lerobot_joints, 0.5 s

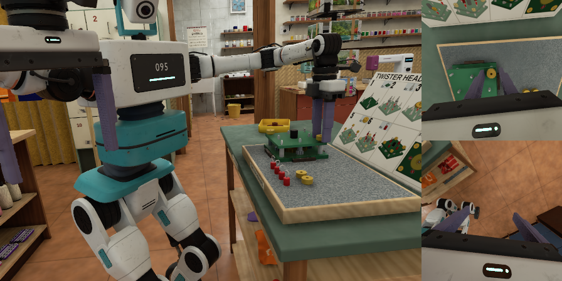R joints -3 109 24 116 -64 99 -147, 330 -386 219, 0 0 -100, 0 -100 0, 128. L joints 94 45 -88 85 -87 95 85, 522 263 102, 0 0 -100, 69 -72 0, 42. Torso joints 269. Base. Camera 707 -564 333, -56 78 -28, 82 57 -6
{"right_j1.pos": -2.9, "right_j2.pos": 108.9, "right_j3.pos": 24.0, "right_j4.pos": 116.4, "right_j5.pos": -63.6, "right_j6.pos": 99.2, "right_j7.pos": -146.9, "right_grip.pos": 100, "left_j1.pos": 94.3, "left_j2.pos": 44.6, "left_j3.pos": -88.0, "left_j4.pos": 85.4, "left_j5.pos": -87.2, "left_j6.pos": 95.1, "left_j7.pos": 84.9, "left_grip.pos": 33, "t1.pos": 269.4, "forward.pos": 0.0, "left.pos": 0.0, "turn_left.pos": 0.0}

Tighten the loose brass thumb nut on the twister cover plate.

{"right_j1.pos": -2.9, "right_j2.pos": 108.9, "right_j3.pos": 24.0, "right_j4.pos": 116.4, "right_j5.pos": -63.6, "right_j6.pos": 99.2, "right_j7.pos": -146.9, "right_grip.pos": 100, "left_j1.pos": 94.2, "left_j2.pos": 44.4, "left_j3.pos": -87.8, "left_j4.pos": 85.3, "left_j5.pos": -87.4, "left_j6.pos": 95.5, "left_j7.pos": 115.4, "left_grip.pos": 0, "t1.pos": 269.3, "forward.pos": 0.0, "left.pos": 0.0, "turn_left.pos": 0.0}
